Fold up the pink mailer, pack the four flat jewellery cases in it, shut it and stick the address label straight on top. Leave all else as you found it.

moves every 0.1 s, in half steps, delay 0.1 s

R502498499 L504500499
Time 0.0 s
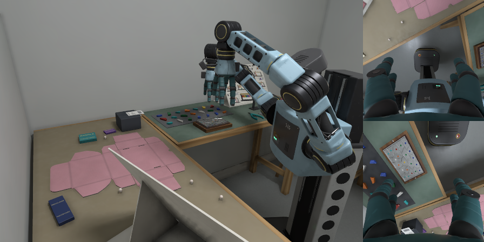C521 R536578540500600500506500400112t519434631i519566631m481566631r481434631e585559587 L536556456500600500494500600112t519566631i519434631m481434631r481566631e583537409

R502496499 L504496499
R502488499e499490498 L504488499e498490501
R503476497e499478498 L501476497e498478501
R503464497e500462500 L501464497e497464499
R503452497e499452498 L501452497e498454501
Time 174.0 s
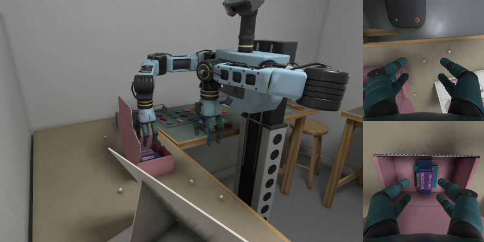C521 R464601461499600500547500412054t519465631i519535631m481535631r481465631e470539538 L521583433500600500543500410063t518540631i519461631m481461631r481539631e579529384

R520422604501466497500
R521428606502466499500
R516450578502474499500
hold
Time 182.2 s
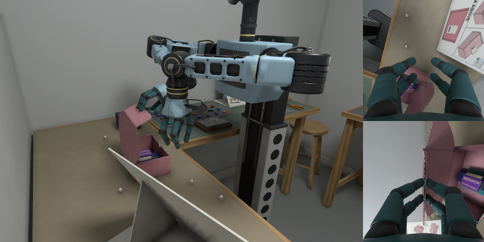C521 R461572464418541460536591519000t519496630i519508630m481507631r481495630e468520548 L495576409500600500446500416028t519522632i519478631m481478631r481522631e568521386

R511572506469500558500i500462471m500463471
R506558504477498544500
R503536501484498526500t500525484i500461470r500531477
hold
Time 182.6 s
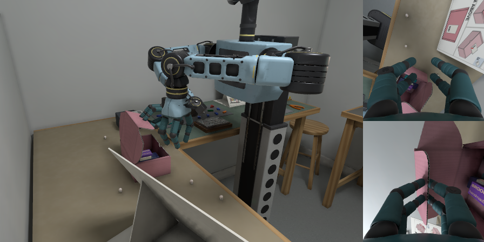C521 R463581465411506455505600503000t519497630i519509631m481509632r481497628e470533536 L495576409500600500445500416028t519522632i519478631m481478631r481522631e568521386

Ri500460468m500461469r500529478
hold
hold
R498498501502498495500t500517490i500469480m500470480r500521486
R497492499504498490500t500505498i500490496m500490496r500507497
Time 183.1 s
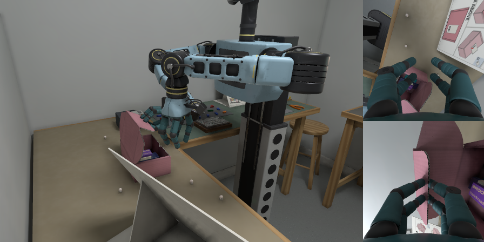C521 R463582465410502456502600501000t519497630i519509631m481509632r481497628e471535535 L495576409500600500445500416028t519522632i519478631m481478631r481522631e568521386

R497486497506498487500t500499500i500501500m500501500r500499500
R497480497507500484500t500497500i500503500m500503500r500497500
R496462500515500468500t500494500i500505499m500505499r500495500
R498442505524500452500t500483501i500514499m500513499r500483501
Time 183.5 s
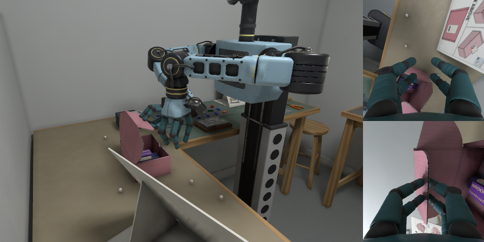C521 R462581464411509455508600504001t519494630i519512632m481512632r481494629e470533537 L495576409500600500445500416028t519522632i519478631m481478631r481522631e568521386

R511428532527498439500t500481500i500510499m500510499r500481501
R522426560526496436500t500487500r500482500 L497496503501502504500
R501446573518488432500t500497500i500501500r500490500 L478492505514514514500
R466468572508482430500t500502500r500501500 L457490505528526526500
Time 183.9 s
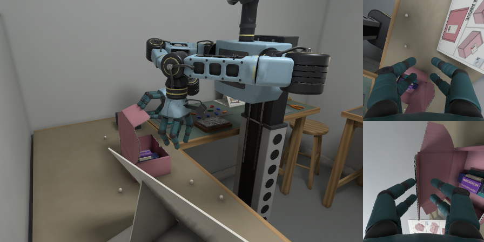C521 R464571468419541458537591518031t519475631i519522631m481522631r481475630e467522550 L495576409500600500445500416028t519522632i519478631m481478631r481522631e568521386

R432490562500478425500r500505501 L439488505538536534500
R413498557493478425500m500499500 L431488504542540539500
R404502552491476424500r500503500 L428486503543542543500
R402500550489478425500r500502500 L427486501543542543500
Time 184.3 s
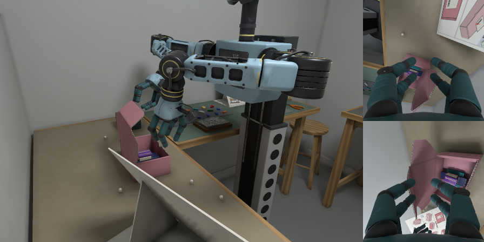C521 R456569479448572454568568528029t519477631i519522631m481523631r481476631e470519579 L486574410486597520431505428028t519522632i519478631m481478631r481522631e569524385

R401502549489478425500 L426490504541542544500
R398504548489478425500 L428500510541538542500
R400508545489478425500 L436522524531528533500
R412514538488476427500 L451538535522518521500
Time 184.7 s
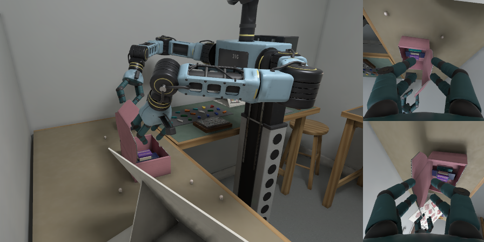C521 R441570487489583446587534535029t519477631i519522631m481522631r481478631e474522588 L473572411473584547415502448028t519522632i519478631m481478631r481522631e565529386

R442530512489482442500 L472536531
R476546488491488463500 L489520520
R496540480495494483500
hold
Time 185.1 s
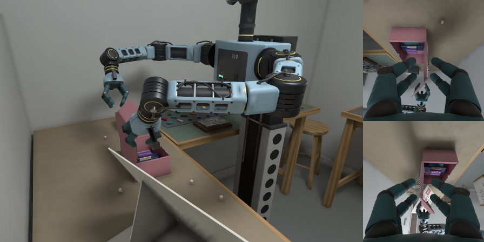C521 R430573490523579443590506544029t519477631i519522631m481522631r481478631e469528577 L467577415470577557411499455028t519522632i519478631m481478631r481522631e560535388

R505506496
hold
hold
hold
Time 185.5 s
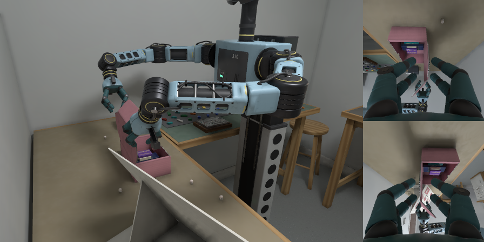C521 R430577488528576442589502545029t519477631i519522631m481522631r481478631e469530575 L467577416469576557411498454028t519522632i519478631m481478631r481522631e560535388

hold
hold
L504500499
Le498492501
hold
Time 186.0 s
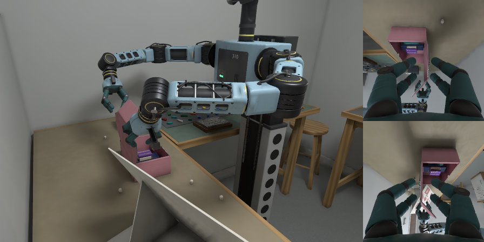C521 R430578488528577442589502545029t519477631i519522631m481522631r481478631e469530575 L467577416469576557411498454028t519522632i519478631m481478631r481522631e560535388

hold
hold
hold
R504514488500498500500 L491514510500504500500
R505528474500496500500 L477528518500508500500
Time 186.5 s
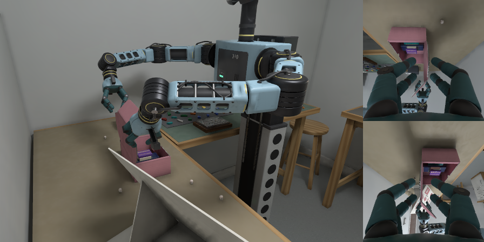C521 R430578488528577442589502545029t519477631i519522631m481522631r481478631e469530575 L467578415469576557411498454028t519522632i519478631m481478631r481522631e561533388

R505542464 L467540524500512500500
R504542462500496500500 L463542526498512501500
R505530474 L475530519498508501500
R506514487
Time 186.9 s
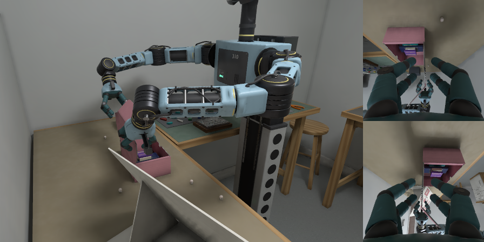C521 R430583483529577443588502547029t519477631i519522631m481522631r481478631e468533570 L462583418473576559409499460028t519522632i519478631m481478631r481522631e554536392

hold
L503498503
hold
hold
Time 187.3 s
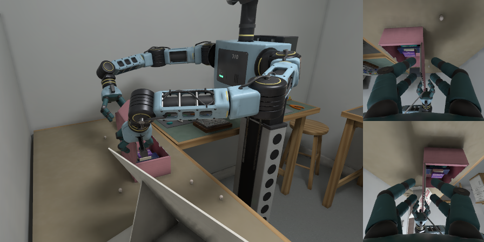C521 R431585481529577443588502548029t519477631i519522631m481522631r481478631e467534568 L460585420474577559408498461028t519522632i519478631m481478631r481522631e552537393

hold
Rt500504501i500495500m500495500r500505500 Lt500494500i500505500m500505500r500495500
hold
Rt500504500i500495500m500495500r500505500 Lt500494500i500505500m500505500r500495500
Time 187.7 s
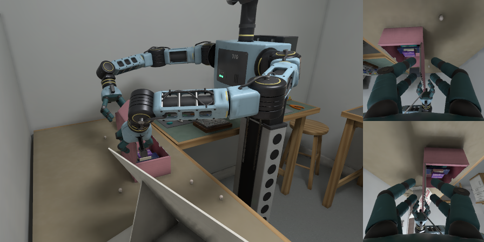C521 R431585481529577443588502548027t519478631i519521631m481521631r481479631e467534568 L460585420474577559408498461026t519521632i519479631m481479631r481521631e552537393

Rt500506500i500495500m500495500r500505500 Lt500494500i500505500m500505500r500495500
Rt500506500i500495500m500495500r500505500 Lt500494500i500505500m500505500r500495500
Rt500505500i500495500m500495500r500505500 Lt500494500i500505500m500505500r500495500
Rt500506500i500495500m500495500r500505500 Lt500494500i500505500m500505500r500495500
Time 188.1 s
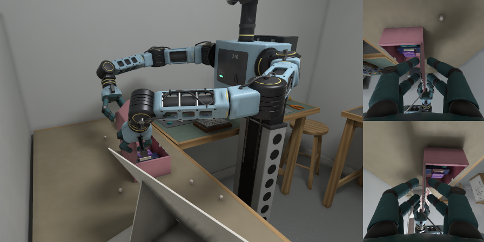C521 R431585481529577443588502548013t519485631i519515631m481514631r481485631e467534568 L460585420474577559408498461011t519513632i519485631m481485631r481515631e552537393

Rt500505500i500495500m500495500r500505500 Lt500494500i500505500m500505500r500495500
Rt500505500i500495500m500495500r500505500 Lt500495500i500505500m500505500r500495500
Rt500506500i500494500m500495500r500505500 Li500503500m500505500r500495500
Rt500501499i500498499m500499499r500501499 Lt500498499i500502499m500503500r500497500
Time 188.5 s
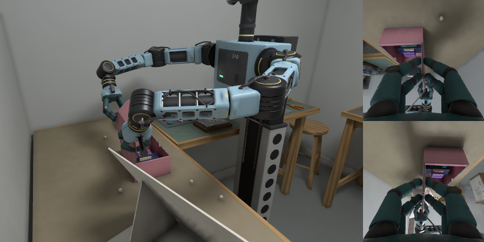C521 R431585481529577443588502548002t519491631i519510631m481509631r481491631e467534568 L460585420474577559408498461001t519506632i519490632m481491631r481509631e552537393

Rt500510495i500484492m500485492r500516492 Lt500488493i500517491m500515492r500485492
Rt500519488i500470480m500471481r500530481 Lt500479487i500531480m500529481r500472481
Rt500525483i500462470m500464472r500537471 Lt500473481i500539470m500537470r500464471
Ri500463471r500536472 Lt500474482i500538471r500465472
Rt499523485 Lt500475483m500536471
hold
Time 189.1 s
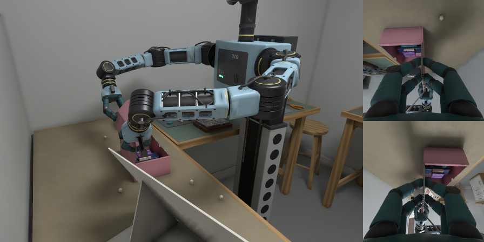C521 R431585481529577443588502548000t519495630i519507631m481506630r481493630e467534568 L460585420474577559408498461000t519504630i519491631m481493631r481506630e551537393

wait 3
R503498503500504500500 L504498500500494500500
R514500507501532502500e507488545 L515500505500468500500
R524500512501564502500e519476585 L524502512500436500500
R538500513500588500500e525464600 L534500521500412500500
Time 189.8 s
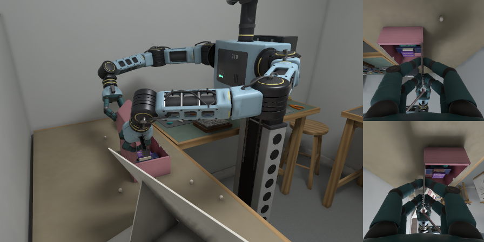C521 R431586481524577441592502540000t518495630i519507631m481506630r481493630e468534570 L460585420469577556412498453000t519504630i519491631m481493631r481506630e553537392

R543500511497596499500 L535502527501404502500
R543502504497598499500 L529502529503402501500
R542502498497598497500 L524502533505402502500
R541502490497598497500e501484504 L519502537505400502500r500467474
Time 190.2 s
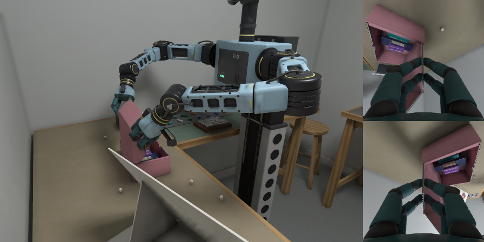C521 R436586482489577437599503486000t518494630i519506630m481506630r481494630e472527585 L465586424444577531449497414000t519504630i519492631m481493631r481505630e568533386

R539502484497600497500t501524485i500465473 L514502540505398502500
R534500478496602500500 L506500541503396503500
R530498473496606500500 L497500540503396503500e405516538
R526498468496604501500 L492500538501396504500e387514552
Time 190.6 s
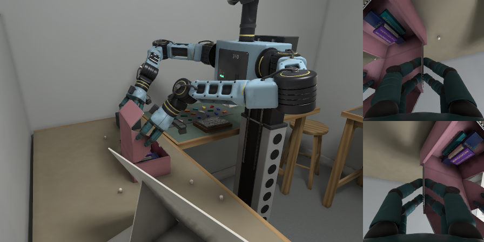C521 R442586480458576452576501435000t519494630i519506630m481506630r481494630e471526583 L467586429435576497503499400000t519504630i519492631m481493631r481505630e565532386

R523500467494598502500 L489502537500402506500e379512568
R529510482487572516500 L505510533496428521500e416522553
R541520501477540535500 L525520529485460538500
R550532517473516552500 L543532526478484552500
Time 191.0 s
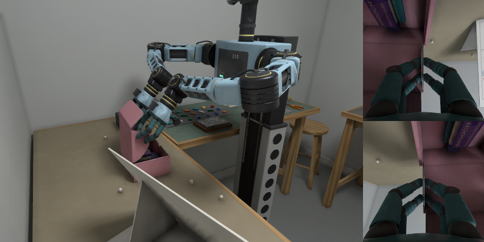C521 R445586477436572475535500406000t519494630i519506630m481506630r481494630e467528564 L466586434440572465551500414000t519504630i519492631m481493631r481505630e548534395

R551538520472504559500 L548540524475496560500
R547546520470500560500 L546546522473498561500
R542550518470500560500e510572459 L541550520473500561500
R539554517470500560500e515580453 L538554519473500561500
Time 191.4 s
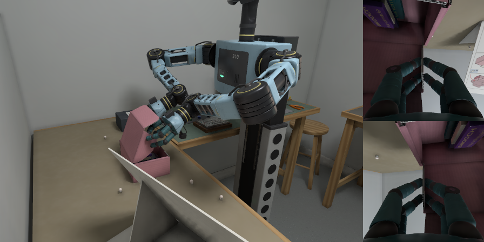C521 R452592480415543469533496406000t519494630i519506630m481506630r481494630e467537560 L473592438423543453553504416000t519504630i519492631m481493631r481505630e546543398

R534554514471500557500e525594460 L533554517475500560500
R526542511478500541500e524578475 L525542514481500544500
Re517550489 L515524509e498538522
Lt500475484m500537470
